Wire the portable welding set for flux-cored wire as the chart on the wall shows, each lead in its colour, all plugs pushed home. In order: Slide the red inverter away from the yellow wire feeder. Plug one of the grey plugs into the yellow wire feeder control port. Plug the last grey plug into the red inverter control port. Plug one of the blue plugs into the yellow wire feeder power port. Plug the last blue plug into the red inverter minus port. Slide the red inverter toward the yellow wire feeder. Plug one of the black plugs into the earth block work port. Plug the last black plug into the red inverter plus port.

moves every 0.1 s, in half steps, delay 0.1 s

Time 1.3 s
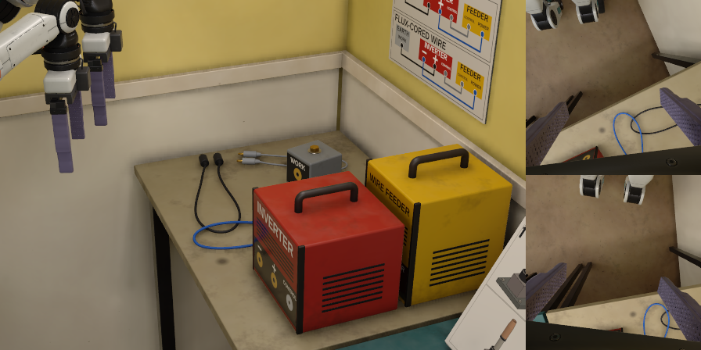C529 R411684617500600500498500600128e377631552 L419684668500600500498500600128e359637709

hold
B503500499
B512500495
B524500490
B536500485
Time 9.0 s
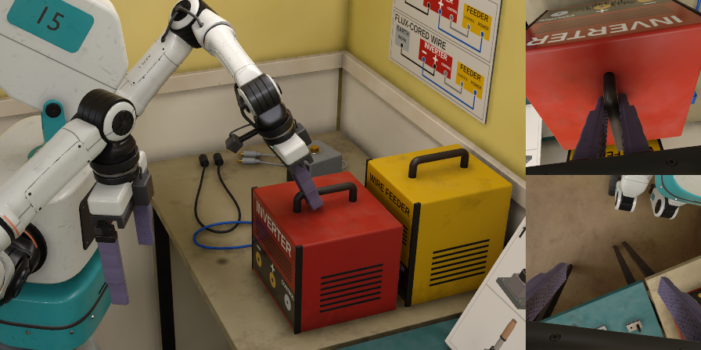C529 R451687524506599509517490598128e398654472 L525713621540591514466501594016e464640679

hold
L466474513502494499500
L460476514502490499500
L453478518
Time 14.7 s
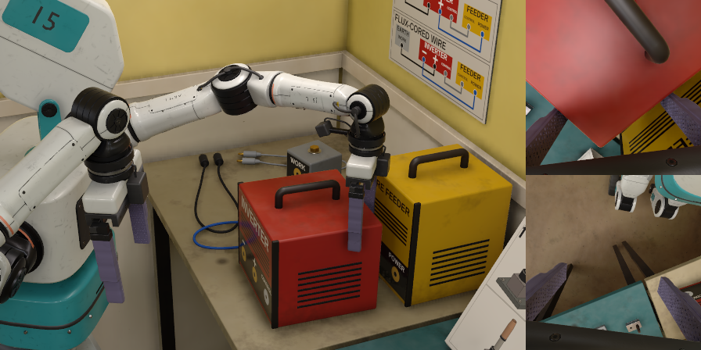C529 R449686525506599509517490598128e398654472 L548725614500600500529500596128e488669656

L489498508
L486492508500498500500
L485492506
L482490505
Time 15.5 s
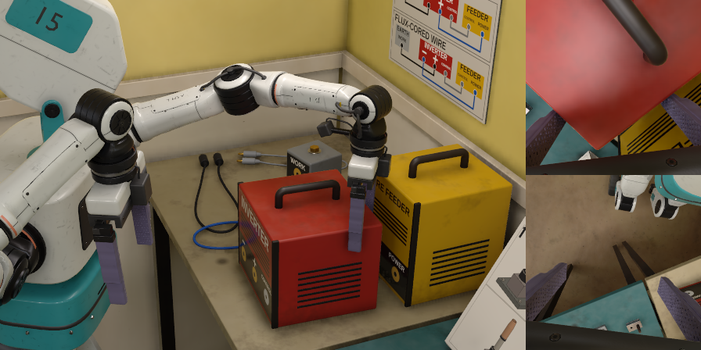C529 R450687524506599509517490598128e398654472 L548726615499600500528501596128e487668659

L465488512
L459488513
L454488516
L449488518
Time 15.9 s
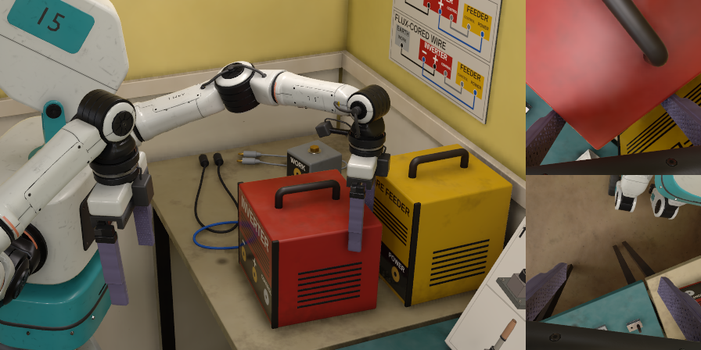C529 R451687524506599509517490598128e398654472 L548726615500600499527501596128e487668662

L442488519
L443486517503494510500
L444486514
L443486512503496510500
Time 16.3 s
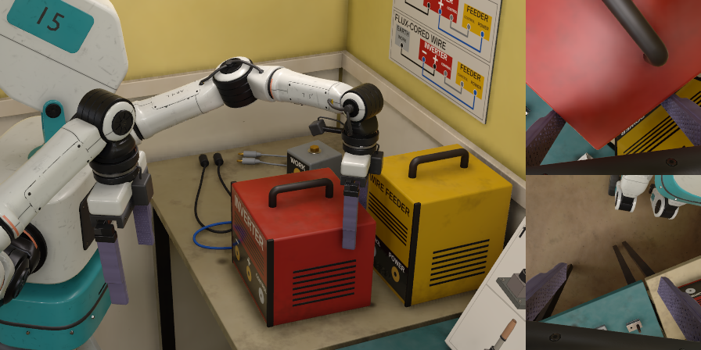C529 R451687525506599509517490598128e398654472 L544726617500600500525500597128e486667667

L440486516
L439486517503494510500
L439486517
L439484512503496510500
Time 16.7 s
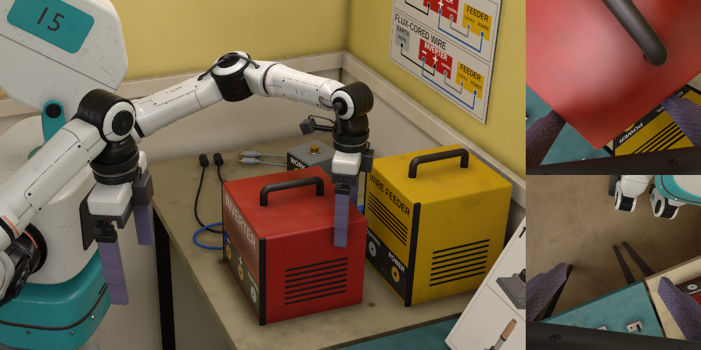C529 R451687525506599509517490598128e398654472 L539726620500600500523500597128e484666673

L439484512e490486519
L437484513504496512500e489486517
L438484515e490492519
L437482513502496512500e492494518
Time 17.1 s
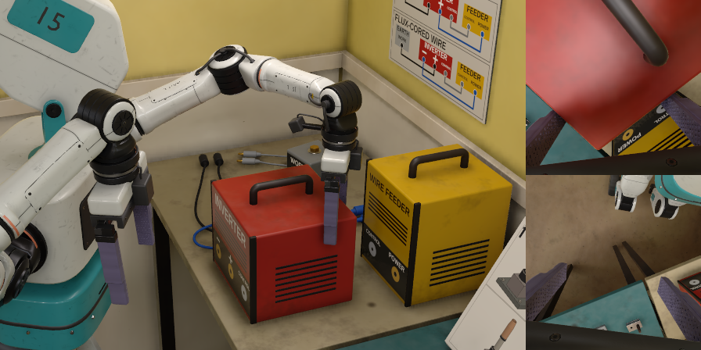C529 R451687525506599509517490598128e398654472 L535726622500600500521500598128e483664677

L437482513e491492516
L441482513502496512500
L443482512
L447482510
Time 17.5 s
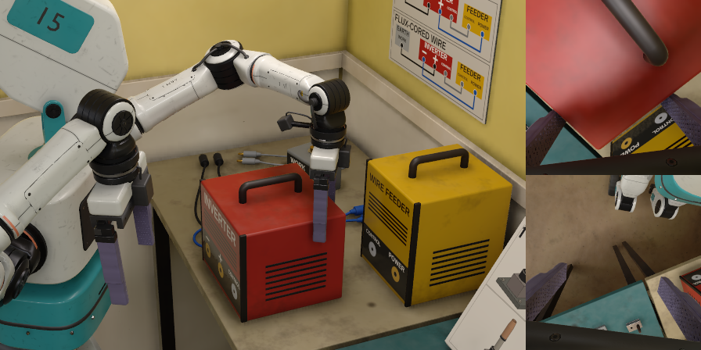C529 R451687524506599509517490598128e398654472 L530726624500600500520500598128e481664681

L448482509502496512500
L452482508
L454482507
L452482508
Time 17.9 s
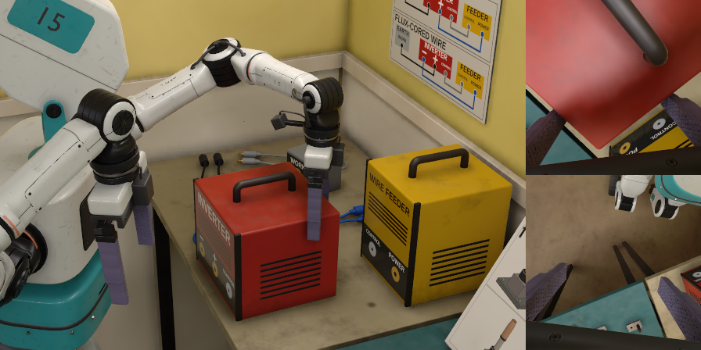C529 R451687524506599509517490598128e398654472 L527725625500600500519500598128e480663684

L450482508
hold
hold
hold
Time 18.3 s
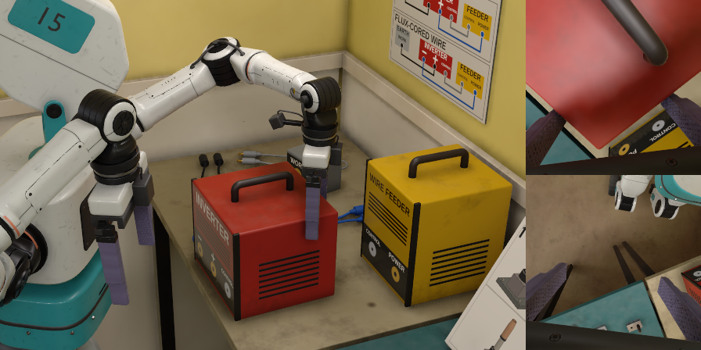C529 R451687525506599509517490598128e398654472 L526725625500600500519500598128e479663685

hold
L480490501501498506500
L496492497501498502500
L501472497
